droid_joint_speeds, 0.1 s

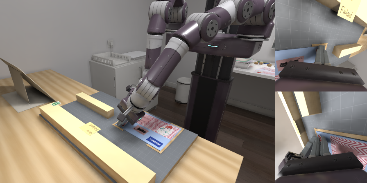R joints -15 52 70 52 14 -41 -93, 524 -98 42, 74 4 -68, -67 -5 -74, 6. L joints -18 91 7 42 -125 -37 -22, 564 -91 38, 8 -54 -84, 5 -84 55, 0. Torso joints 848. Base. Camera 923 337 438, -66 -62 -42, -69 72 2

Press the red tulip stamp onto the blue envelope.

[0.00, 0.00, 0.00, 0.00, 0.00, 0.00, 0.00, 0.91, 0.00, 0.00, 0.00, 0.00, 0.00, 0.00, 0.00, 1.00, 0.000, 0.000, 0.000, 0.00]
